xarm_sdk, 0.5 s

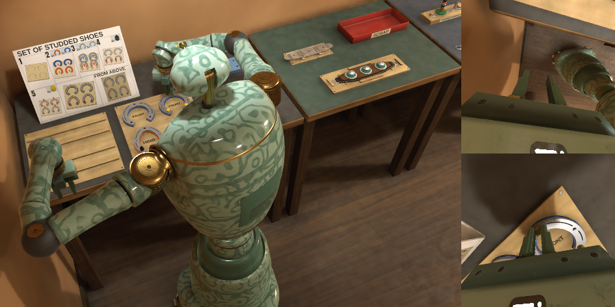R 562 -203 35, 1 0 -100, -79 -62 0, 13. L 342 400 126, 0 0 -100, -38 -92 0, 35. Base. Camera -628 595 1303, 46 -45 -77, -70 -71 -1
right.set_servo_cartesian([561.6, -202.7, 34.7, -179.7, -0.3, -52.0])
right.set_gripper_position(98)
left.set_servo_cartesian([342.0, 400.1, 125.8, 179.7, 0.0, -22.3])
left.set_gripper_position(268)
base.move(0.0, 0.0, 0.0)

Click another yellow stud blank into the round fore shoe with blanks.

right.set_servo_cartesian([562.0, -203.1, 36.9, -179.8, -0.2, -51.5])
right.set_gripper_position(199)
left.set_servo_cartesian([342.6, 400.0, 125.6, 179.7, 0.1, -22.3])
base.move(0.0, 0.1, 0.0)
